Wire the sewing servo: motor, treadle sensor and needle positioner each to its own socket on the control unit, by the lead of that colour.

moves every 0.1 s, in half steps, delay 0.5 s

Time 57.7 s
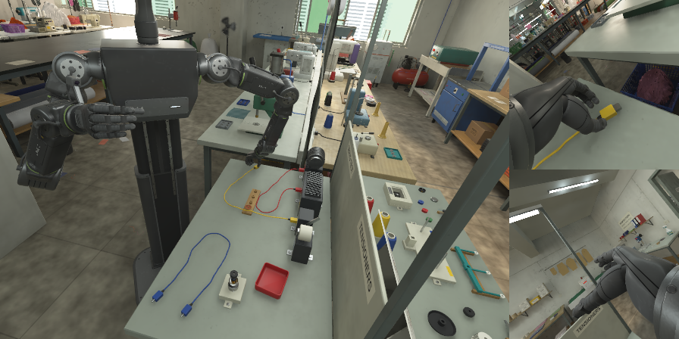C533 R446552372598498522520467408081t513490603i518589604m503590605r489590602l476588586e356618407 L518693558513598516575501434027t513481604i518441605m503441605r489443602l477440592e539579519

Lt500501500i500504500m500503500r500506500l500506500
Lt500497500i500501500m500501500r501500500l500503500
Lt500488497i500504499m500502499
Lt501480494i500507497m500504498
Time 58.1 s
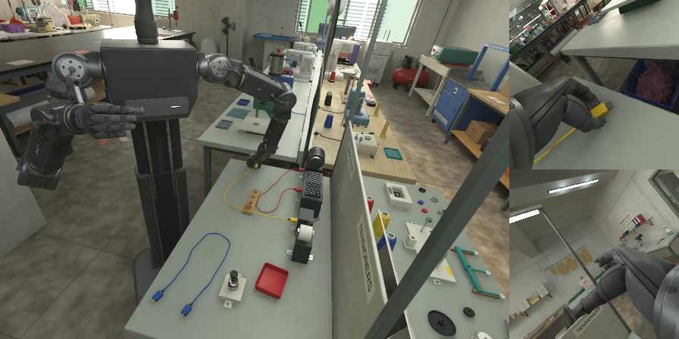C533 R446552372598498521520467408081t513490603i518589604m503590605r489590602l476588586e356618407 L519697560513598515574501433018t513477604i518446605m503447605r489449602l477446592e537584518

Lt502479492i499510496m500505497
Lt502480493i499512496m500508497r500501500l500501500
Lr500502500
L498496499
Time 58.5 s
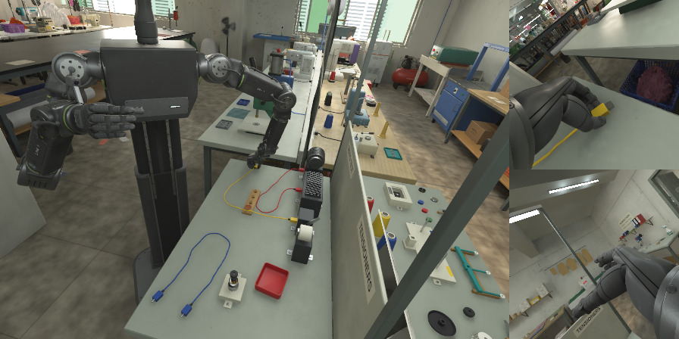C533 R446552372598498521520467408081t513490603i518589604m503590605r489590602l476588586e356618407 L519697560513598515574501433016t513477605i518448605m503449605r490454603l476452592e537584518

L499472498501502498500
L499444489503504497500
L501418461509516492500t501484495i500511497m501507498
L507410429513528485500t501487496i500509497m501506498
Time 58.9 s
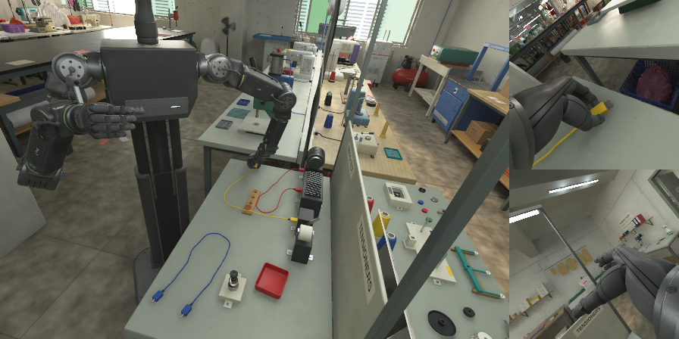C533 R446552372598498521520467408081t513490603i518589604m503590605r489590602l476588586e356618407 L519697560513598515574501433013t513474604i517447605m503448605r490453602l476452592e537584518

L515418394516540480500t501485495i500510496
L524434371518548476500t501482494i499511496m500507497
L530450359517554478500t501480493i499512496m500508497
L532464351515556479500
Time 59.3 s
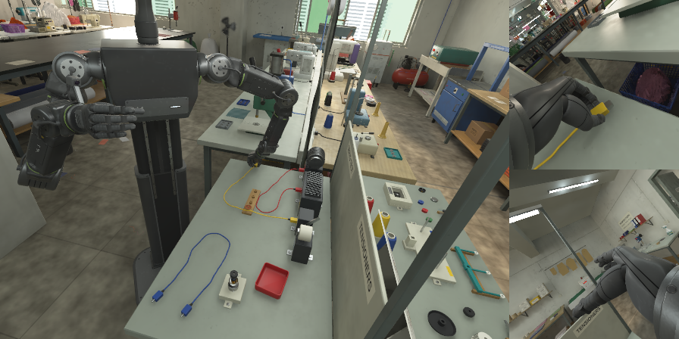C533 R446552372598498521520467408081t513490603i518589604m503590605r489590602l476588586e356618407 L520692559514598516573501432013t513474604i517448605m503448605r490454603l476453592e538580519

L533476349510558486500
L531486348507558492500
L531498348502560501500
L530508350500560506500e506542433
